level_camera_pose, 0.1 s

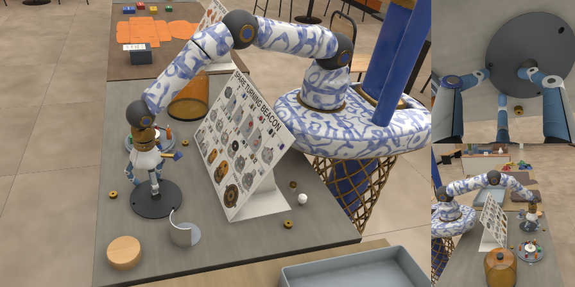R -174 696 718, -1 100 6, -53 4 -85, 57, tips 0 -36 146, 32 19 147, -32 17 146. Base. Camera 722, 2 60 80, 100 -4 0
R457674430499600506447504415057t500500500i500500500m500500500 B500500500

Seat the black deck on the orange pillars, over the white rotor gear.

R457674430499600507447505415042t500508498i487492496m511496497
